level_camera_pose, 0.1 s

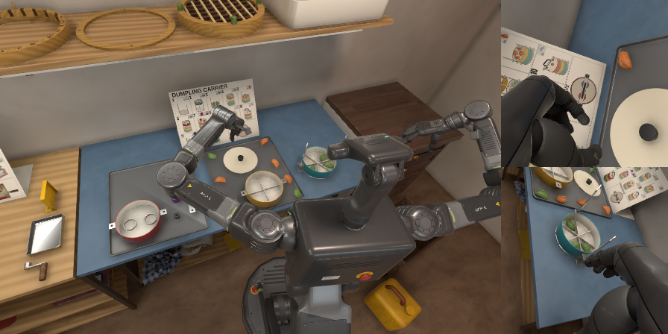R 706 713 703, 0 100 0, -97 0 25, 96, tips 15 -12 123, 21 106 124, 4 106 125, -13 107 122, -28 104 102. L -29 821 835, -12 99 7, -48 0 -88, 15, tips 15 -26 124, 15 -68 125, 6 -43 74, -10 -40 66, -22 -39 60. Base. Camera 985, 4 78 63, 100 -5 0
R677678426500600500403500525096t500500500i500500500m500500500r500500500l500500500 L493705459488599507452500412015t500500500i500500500m500500500r500500500l500500500 B500500500

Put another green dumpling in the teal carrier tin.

L475709460485598509451500413015r500500501
